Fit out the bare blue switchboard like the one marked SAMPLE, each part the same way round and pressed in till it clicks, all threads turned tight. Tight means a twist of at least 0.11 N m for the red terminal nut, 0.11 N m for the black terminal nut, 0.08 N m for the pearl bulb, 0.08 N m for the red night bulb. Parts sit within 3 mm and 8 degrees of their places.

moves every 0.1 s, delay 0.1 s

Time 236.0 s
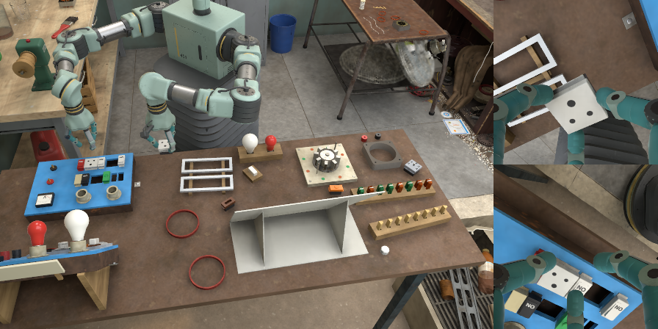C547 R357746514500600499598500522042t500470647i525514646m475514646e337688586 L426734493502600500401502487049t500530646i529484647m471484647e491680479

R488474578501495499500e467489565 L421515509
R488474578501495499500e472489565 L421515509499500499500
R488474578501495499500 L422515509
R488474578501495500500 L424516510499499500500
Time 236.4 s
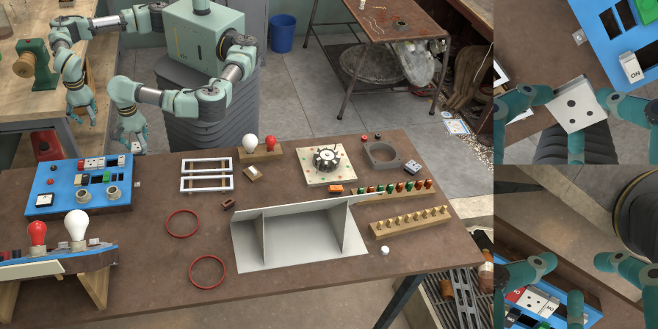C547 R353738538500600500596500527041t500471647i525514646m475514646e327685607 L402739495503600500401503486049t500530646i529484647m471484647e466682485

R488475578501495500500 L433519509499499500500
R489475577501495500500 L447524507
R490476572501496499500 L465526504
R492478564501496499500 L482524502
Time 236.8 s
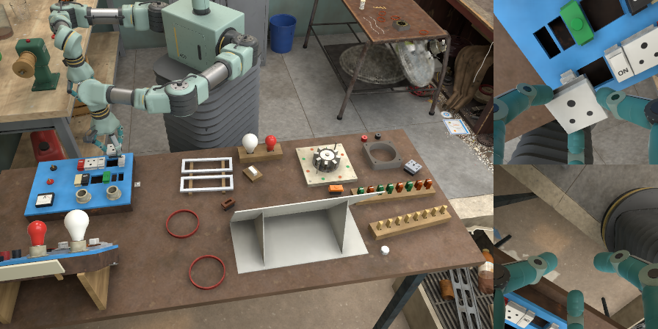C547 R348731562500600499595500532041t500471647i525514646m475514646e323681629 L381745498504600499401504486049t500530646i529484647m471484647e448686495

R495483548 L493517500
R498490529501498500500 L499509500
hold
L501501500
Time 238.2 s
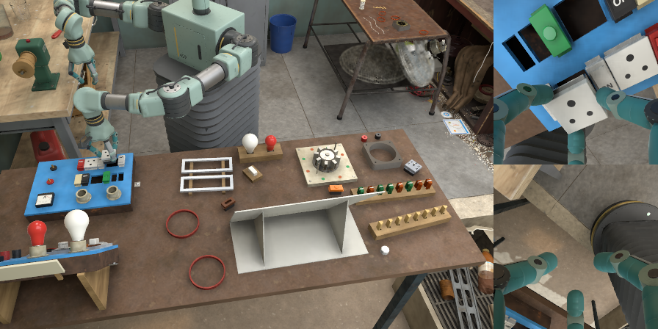C547 R347726577501600500594499535041t500471647i525514646m475514646e324680641 L378751498504600499401503486049t500530646i529484647m471484647e446689496

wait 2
L502499500501500500500
L503501500
L503503500501499501500
L503506501
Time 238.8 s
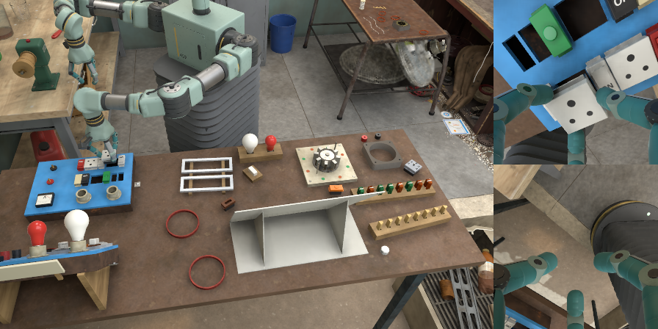C547 R347726576501600500594499535041t500471647i525514646m475514646e324680641 L378752498504600500401503485049t500530646i529484647m471484647e447689496

L502508501
L502510501
L501509500
L501507500
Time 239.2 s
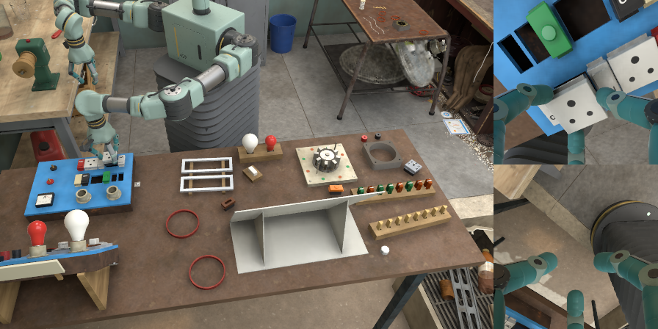C547 R347726576501600500594499535041t500471647i525514646m475514646e324680641 L378755498503600500401503485049t500530646i529484647m471484647e447691495

L501505500
L502503501
L502502500
hold
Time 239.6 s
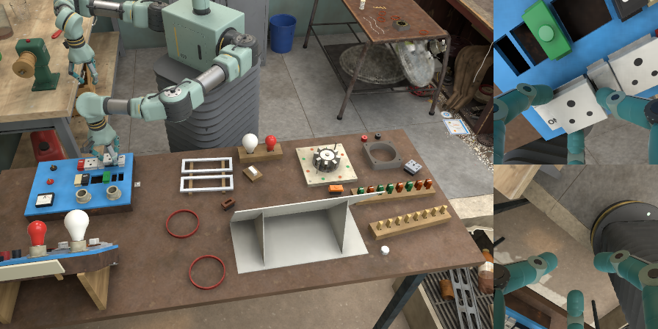C547 R347726577501600500594499535041t500471647i525514646m475514646e324680641 L378756499503600500401503485049t500530646i530484647m471484647e447692495

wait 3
Lt500494498i489506496m511506496
Lt500502500i497501499m503501499
Lt500507501i502498500m497498500
Lt500507501i504497500m496497500
Lt500507501m496497500
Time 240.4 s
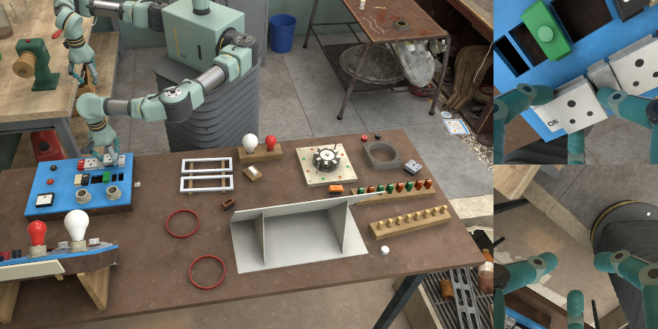C547 R347726576501600500594499535041t500471647i525514646m475514646e324680641 L378757498503600500401503485052t500533646i530483647m470483647e447693495

hold
Lt500505500
L501499501
L501496501i499500500
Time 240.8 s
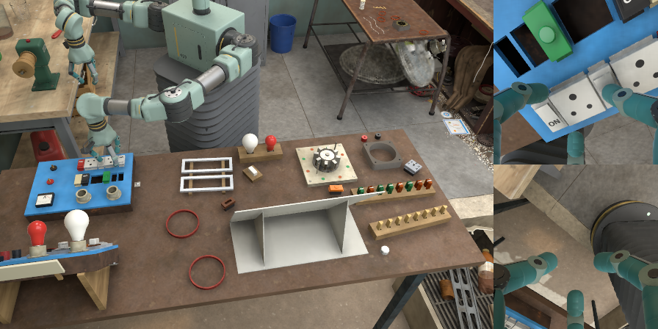C547 R347726576501600500594499535041t500471647i525514646m475514646e324680641 L378757498503600500401503485061t500539647i533481647m467481647e447693495

L501491501500500501500m501500500
L501487501500500502500t500499500
L501486500500500503500t500498500
L502489500t500497500
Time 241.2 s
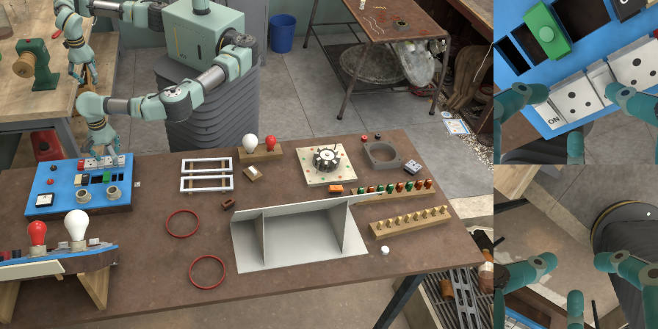C547 R347726576501600500594499535041t500471647i525514646m475514646e324680641 L378755498502600500401502485061t500540647i532481647m467481647e448691495

Lt500498500
hold
hold
hold
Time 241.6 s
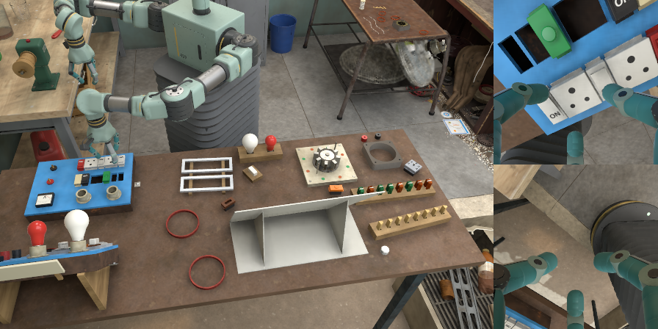C547 R347726576501600500594499535041t500471647i525514646m475514646e324680641 L378753498500600500401500485059t500538647i532481647m468481647e448690494

Lt500492500i493505500m508505500
Lt500488500i490507500m511507500
Lt500488500i489507500m511507500
Lt500489500i490506500
Lt500496499i495503498m506503498
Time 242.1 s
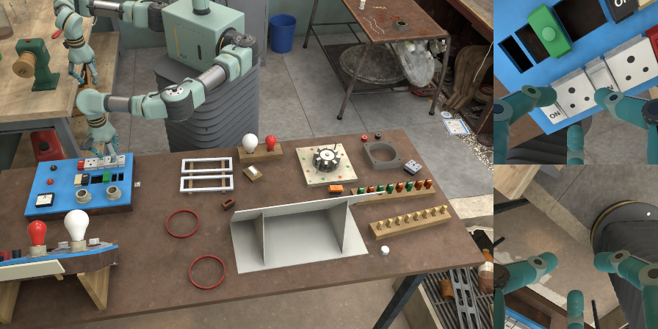C547 R347726576501600500594499535041t500471647i525514646m475514646e324680641 L378753498500600500401500485036t500526647i523487647m478487647e448690494

Lt500498500i497501500m504502500
Lt500498500i497502499m504502499
Lt500494498i492504497m507505497
Lt500499500i499501500m501501500
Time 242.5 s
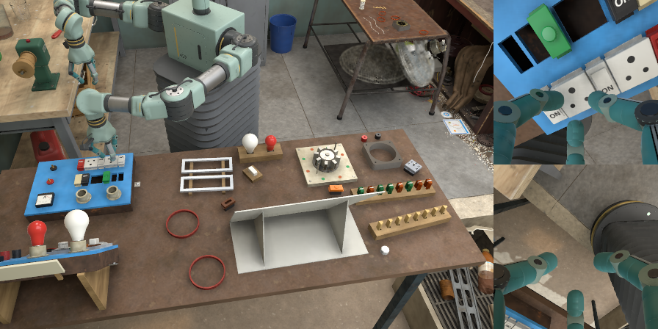C547 R347726576501600500594499535041t500471647i525514646m475514646e324680641 L378753498500600500401500485026t500521646i518490646m483490646e448690494

Lt500496499i495503498m506504498
L501500501t500503501i503498502m497498502
L501504501t500501501
L501508501
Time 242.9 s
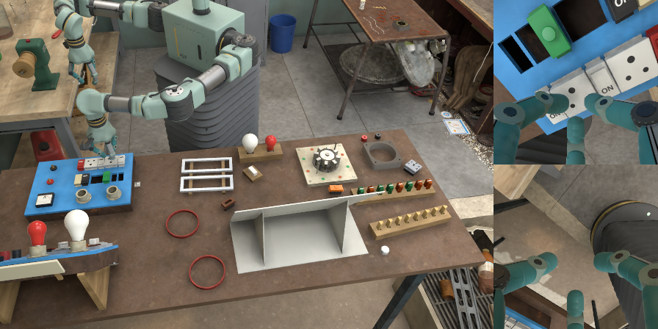C547 R347726576501600500594499535041t500471647i525514646m475514646e324680641 L378753498500600500401500485021t500520646i516491646m484491646e448691494

L501511501
L501512501
L501512500
L501511500
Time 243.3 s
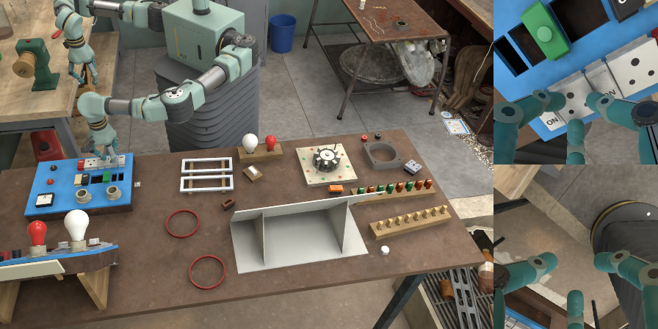C547 R347726576501600500594499535041t500471647i525514646m475514646e324680641 L378757499500600500401500485024t500520647i517490646m483490647e448693495

L502510500
L502512500
L502515500
L502517500
